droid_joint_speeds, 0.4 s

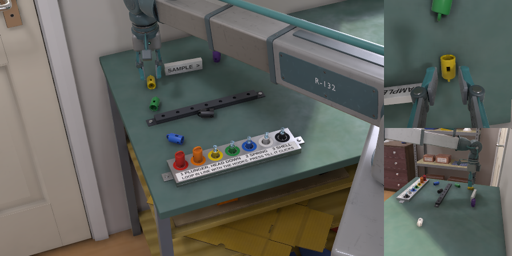R joints 27 80 167 167 0 -80 -147, 745 -359 45, 0 0 -100, 87 49 0, 29. Torso joints 695. Base. Camera 82 825 1059, 31 -67 -67, -92 -38 -5

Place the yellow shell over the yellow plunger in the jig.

[0.00, -0.04, 0.005, 0.005, 0.00, 0.04, 0.00, 0.70, 0.000, 0.000, 0.000, 0.000]
